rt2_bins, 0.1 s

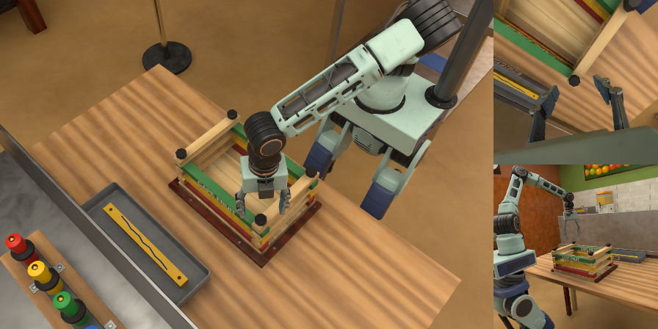R 526 2 217, 0 1 -100, -76 65 1, 83. Base. Camera 940 347 1154, -42 -40 -81, -68 73 -1

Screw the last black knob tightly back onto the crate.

0 121 127 147 128 128 162 89 128 128 128
